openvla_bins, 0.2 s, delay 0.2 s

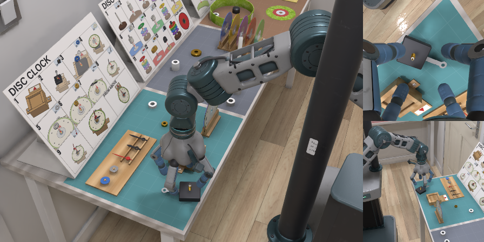R 2 139 1095, 0 73 68, -92 -28 29, 78, tips 0 -48 157, 48 0 157, 0 48 157, -48 0 157. Base. Camera 920, -1 -73 -68

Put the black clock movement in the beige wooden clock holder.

130 130 130 128 128 128 123 128 128 128 128 128 128 128 128 128 128 128 128 128 128 128
